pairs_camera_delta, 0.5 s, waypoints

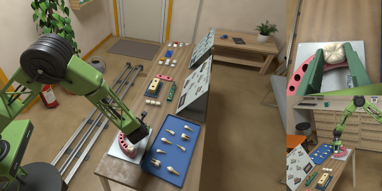R -14 176 1052, 7 4 100, 99 10 -7, 37. Base. Camera 913, 0 -74 -68

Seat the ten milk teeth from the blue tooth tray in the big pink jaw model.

position x=+0 y=+4 z=+4 rotation rx=-0.1 ry=+0.8 rz=+0.0 grip=-36 | base forward=+0 left=+0 turn_left=+0.0
